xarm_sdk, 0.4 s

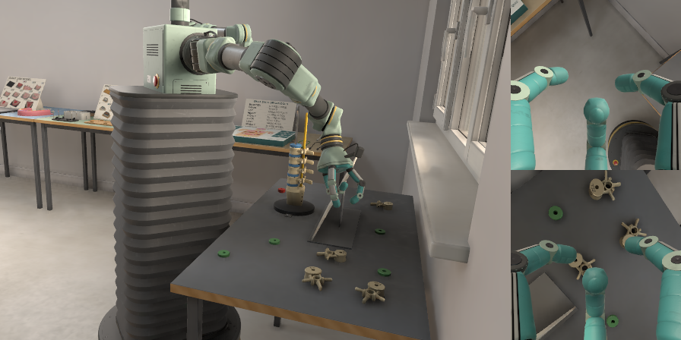R 269 -609 171, -8 -49 -87, -93 35 -11, 49, tips 0 -32 137, 39 23 147, 18 -11 95. L 526 327 437, 57 15 -81, 49 -85 19, 48, tips 0 32 139, 38 -22 146, 18 11 95. Base. Camera -434 -1434 523, 46 85 -25, 89 -46 5
right.set_servo_cartesian([268.9, -608.6, 170.9, -172.5, -28.8, -114.4])
right.set_gripper_position(294)
right.move_thumb(0.0, -32.0, 136.6)
right.move_index(38.8, 22.6, 146.8)
right.move_middle(17.8, -10.8, 95.1)
left.set_servo_cartesian([525.6, 327.0, 436.7, 166.6, -34.0, 37.5])
left.set_gripper_position(288)
left.move_thumb(0.0, 32.2, 139.1)
left.move_index(37.8, -21.7, 146.2)
left.move_middle(17.6, 10.6, 95.4)
base.move(0.0, 0.0, 0.0)

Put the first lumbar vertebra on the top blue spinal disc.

right.set_servo_cartesian([183.5, -644.4, 86.3, -176.8, -23.9, -139.8])
right.set_gripper_position(293)
right.move_thumb(0.0, -32.0, 136.5)
right.move_index(38.5, 22.3, 146.8)
right.move_middle(17.9, -10.9, 95.1)
left.set_servo_cartesian([525.5, 326.8, 436.8, 166.6, -34.0, 37.5])
left.set_gripper_position(290)
left.move_thumb(0.0, 32.1, 139.1)
left.move_index(37.9, -21.9, 146.2)
left.move_middle(17.5, 10.6, 95.4)
